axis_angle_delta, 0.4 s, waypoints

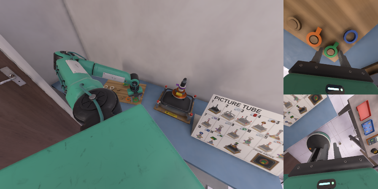R 454 -291 339, 1 0 -100, 17 -99 0, 18. L 313 537 29, 0 0 -100, 97 -25 0, 54. Base. Head 59 47. Camera 94 69 643, 35 58 -73, 86 -52 0

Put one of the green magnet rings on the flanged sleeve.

right position: 0.0 0.0 0.0
left position: 0.0 0.0 -0.4; rotation: 0.54 -0.75 0.38 0.1
base: 0.0 0.0 0.0
head: -0.2 0.0
